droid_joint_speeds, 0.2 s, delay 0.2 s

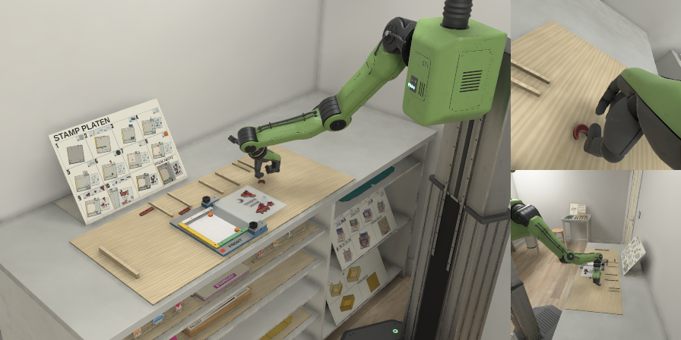R joints 17 28 55 -103 141, 350 -489 32, 0 -8 -100, -91 -42 3, 7, tips 17 31 106, 18 63 108, 6 44 74, -10 41 66. Torso joints 853. Base. Camera 986 1203 1067, -29 -82 -49, -95 32 2

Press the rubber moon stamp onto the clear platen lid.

[-0.01, 0.00, 0.02, -0.01, 0.00, 0.92, 0.000, 0.000, 0.000, 0.000, 0.000, 0.000, 0.000, 0.000, 0.000, 0.000, 0.000, 0.000, 0.000, 0.000, 0.000, 0.00]
